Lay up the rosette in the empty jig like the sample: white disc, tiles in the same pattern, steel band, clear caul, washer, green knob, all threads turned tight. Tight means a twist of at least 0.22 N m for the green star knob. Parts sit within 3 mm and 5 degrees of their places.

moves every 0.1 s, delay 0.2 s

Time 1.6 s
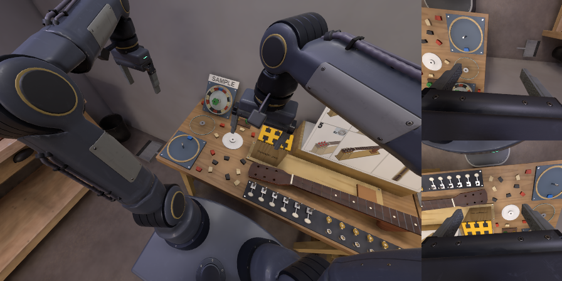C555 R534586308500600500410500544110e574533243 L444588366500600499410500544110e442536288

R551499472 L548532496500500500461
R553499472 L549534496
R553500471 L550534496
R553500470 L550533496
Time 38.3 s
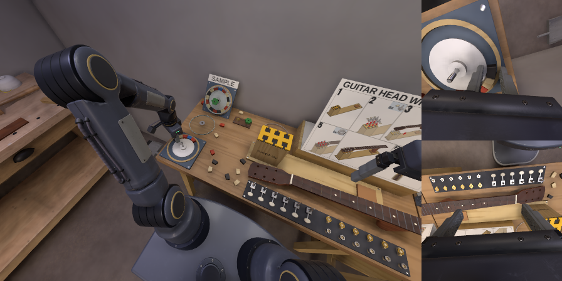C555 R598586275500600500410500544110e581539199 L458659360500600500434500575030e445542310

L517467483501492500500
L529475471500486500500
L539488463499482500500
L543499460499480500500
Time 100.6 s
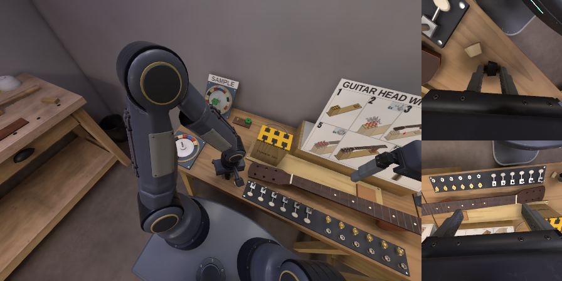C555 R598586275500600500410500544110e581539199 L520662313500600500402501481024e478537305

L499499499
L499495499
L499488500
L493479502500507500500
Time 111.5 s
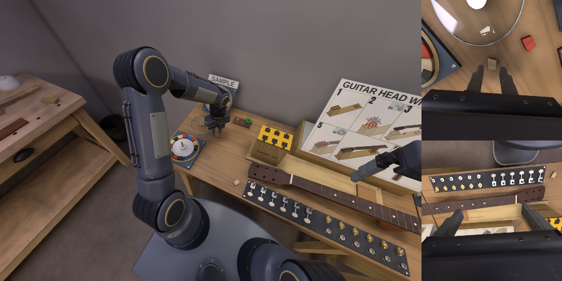C555 R598586275500600500410500544110e581539199 L510658368500600500589500546030e465549326

L499506499
hold
hold
hold
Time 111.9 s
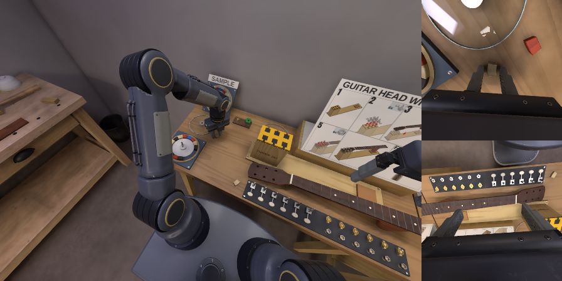C555 R598586275500600500410500544110e581539199 L509662368500600500590500544030e467551328

hold
L499498499
L499492499
L498484498500498500500
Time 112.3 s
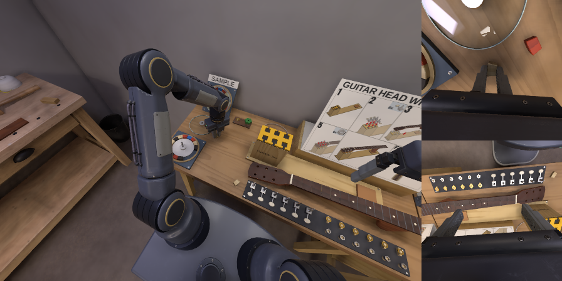C555 R598586275500600500410500544110e581539199 L509662368500600500590500544017e466551328

L490475490500488500500
L480471480500477500500
L469478470500465500500
L461488463500455500500
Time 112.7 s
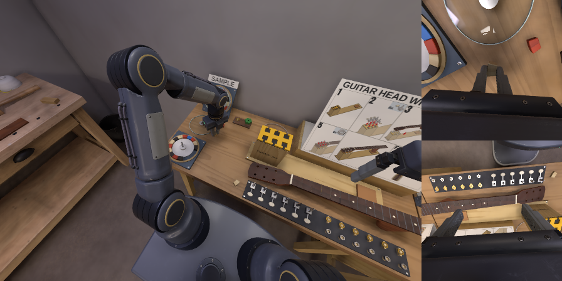C555 R598586275500600500410500544110e581539199 L506654365500600500583500555017e464547323

L456495459499449500500
L458500460499450500500
L459503461499452500500
L461506463499455500500
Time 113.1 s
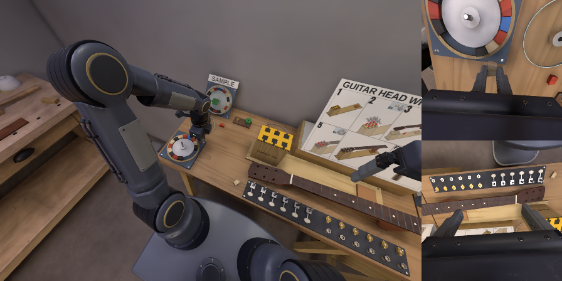C555 R598586275500600500410500544110e581539199 L489649349501600500529499596017e453538306

L472510473499467501500
L484511484500481501500
L493508493500491500500
hold
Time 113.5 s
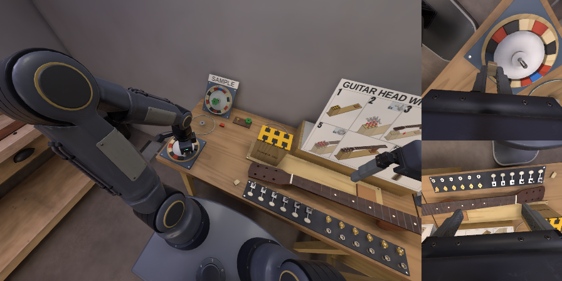C555 R598586275500600500410500544110e581539200 L475653336500600500472500596017e445536294

hold
L500499499
hold
L499502499
L499505499
L499508498
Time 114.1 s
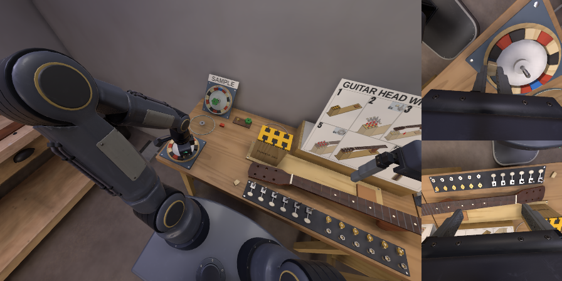C555 R598586275500600500410500544110e581539199 L474654335501600500468500595017e445536293

L500509499
L499508499
L498506499500500500513
L498504499
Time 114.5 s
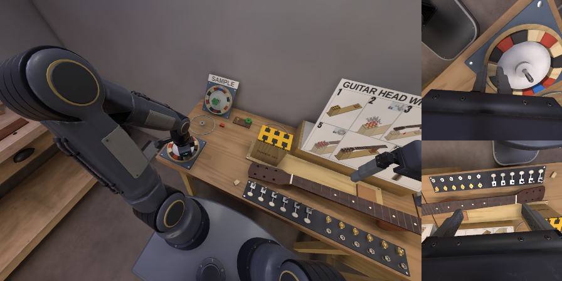C555 R598586275500600500410500544110e581539199 L474657334501600500468500595017e447536296

hold
hold
hold
hold
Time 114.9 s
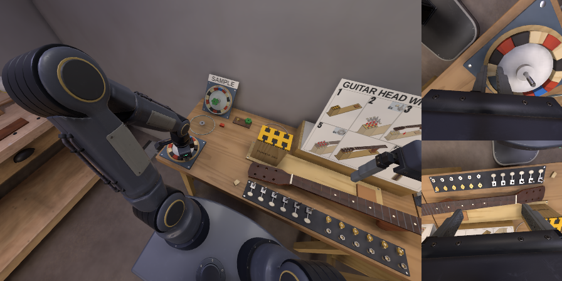C555 R598586275500600500410500544110e581539199 L474659334501600500468500595022e447536298

L500498499
L500491499
L502484501500501500500
L510481512500505500500
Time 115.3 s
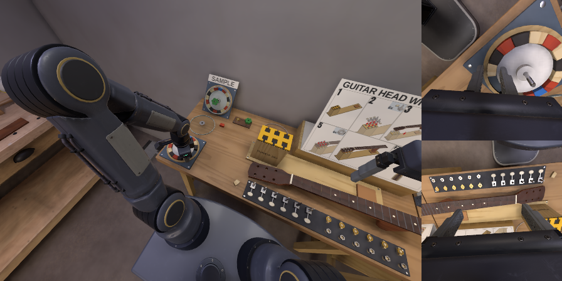C555 R598586275500600500410500544110e581539199 L474659334500600500468500595030e447536298

L520481523500510500500
L529487534500514501500
L534493539500516500500
L537497541500517500500
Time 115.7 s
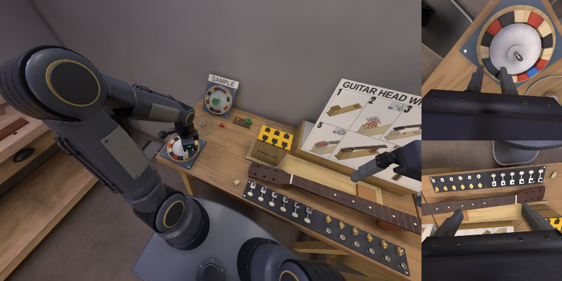C555 R598586275500600500410500544110e581539200 L480651342500600500478500597030e447536296

L536498541500516500500
L536499542501517499500
L536500542501517499500
L534501539501516500500
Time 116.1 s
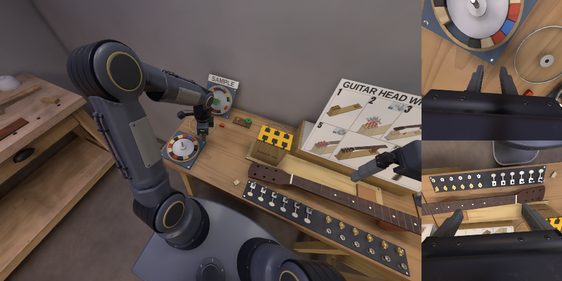C555 R598586275500600500410500544110e581539199 L496650360500600499503501600030e457540311

L534502539501516500500
L531506536501515500500
L527509532500513499500
L518512522500509499500
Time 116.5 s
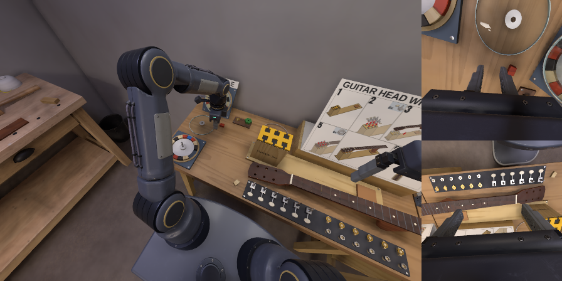C555 R598586275500600500410500544110e581539199 L511651378500600500528500596030e468548325

L509512512501505500500
L504508505
hold
hold
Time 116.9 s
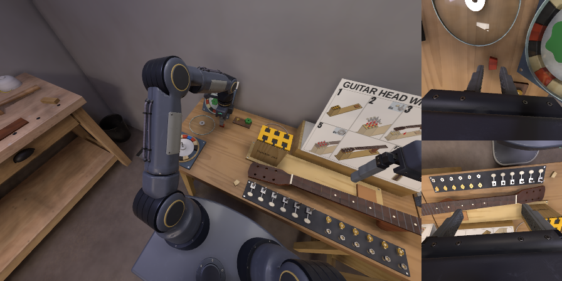C555 R598586275500600500410500544110e581539199 L518656386500600499539501592030e475557334

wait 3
L499499499
hold
L499499499
hold
hold
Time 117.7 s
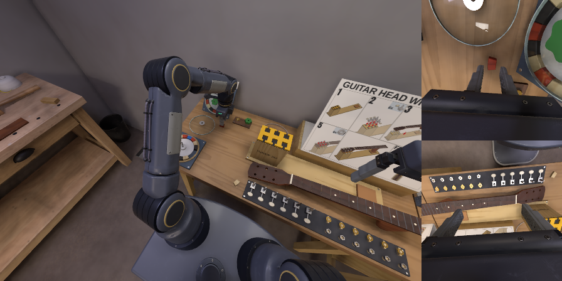C555 R598586275500600500410500544110e581539199 L518656386500600500539500592030e475557334

L499505499
L500512499500501500500
L500514499
L500511499500501499470
L499506499
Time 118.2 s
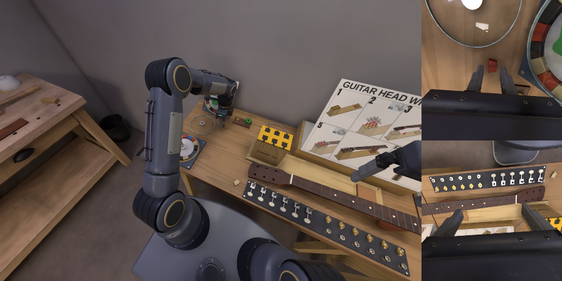C555 R598586275500600500410500544110e581539199 L518660386500600500540500592030e476558335

L499502499
hold
hold
hold
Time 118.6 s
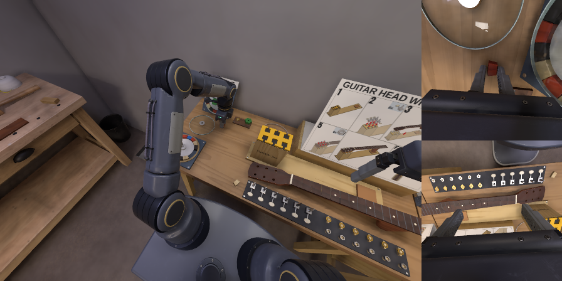C555 R598586275500600500410500544110e581539199 L518662386501600500541500591017e476560336

L499498499
L500492499
L498483498500498500500
L491474489500493500500e495481483
L482470477500486500500e488473474
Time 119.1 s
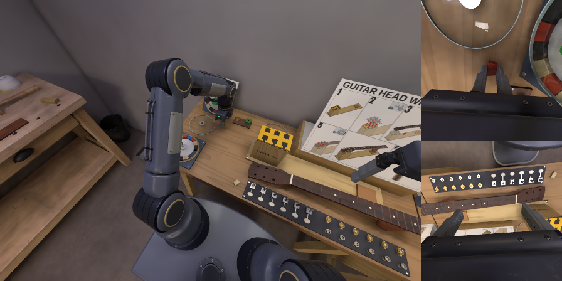C555 R598586275500600500410500544110e581539199 L518660386501600500540500592017e476559336

L473476465500478500500
L464485456500471501500
L460493452500468501500
L461498452499468500500
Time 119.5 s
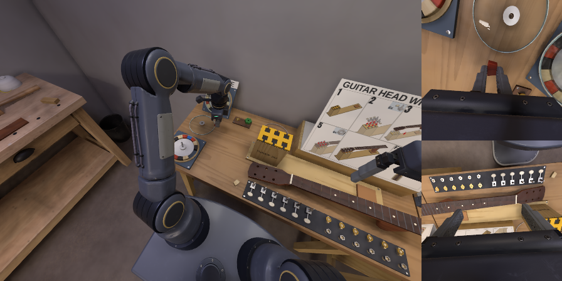C555 R598586275500600500410500544110e581539199 L509649374501600500515499599017e470548325

L461500451499467500500
L462501453499469500500
L464505456499471500500
L468508461499474500500
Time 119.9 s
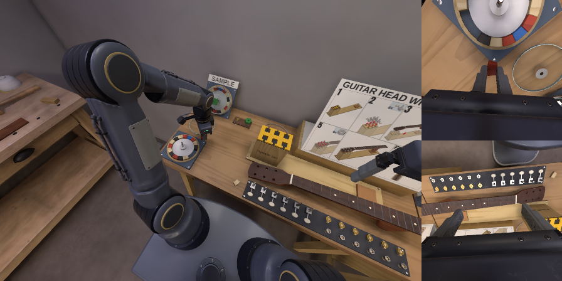C555 R598586275500600500410500544110e581539199 L492648353500600501465500594017e458538308

L477511472500481500500
L486513483500489501500
L494509492500495501500
hold
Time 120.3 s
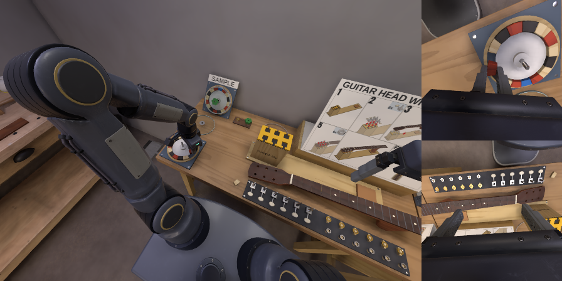C555 R598586275500600500410500544110e581539200 L480653339501600500436500577017e449535297

hold
hold
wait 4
L500503500
L500506500
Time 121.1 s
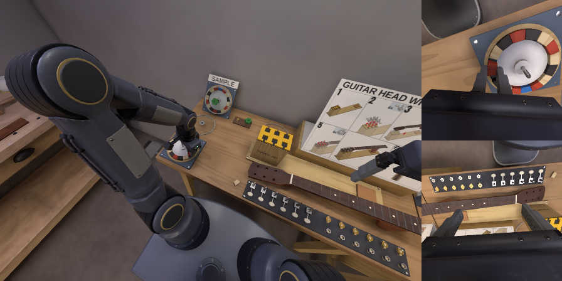C555 R598586275500600500410500544110e581539199 L479654338500600500434500575017e449535297

L499508500
L499509500
L499508499
L499506499500500500513
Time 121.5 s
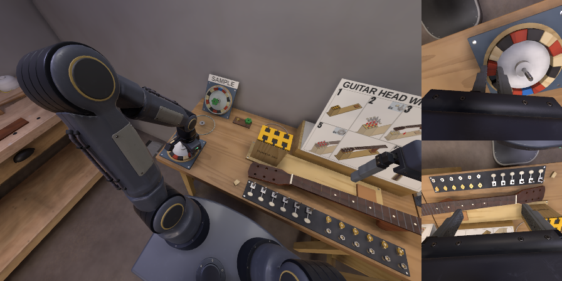C555 R598586275500600500410500544110e581539199 L479657338500600500434500575017e451536299

L499503499
hold
hold
hold
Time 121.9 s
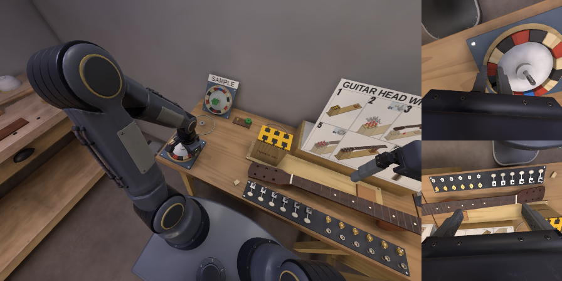C555 R598586275500600500410500544110e581539199 L479659338500600500434500575017e452536302

hold
L500498499
L500492499
L502485498
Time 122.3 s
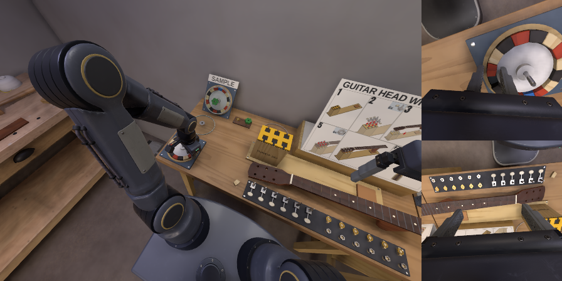C555 R598586275500600500410500544110e581539199 L479659338500600500434500575030e453536302

L514481490
L528482481
L539487474500501500500
L546493470500502499500
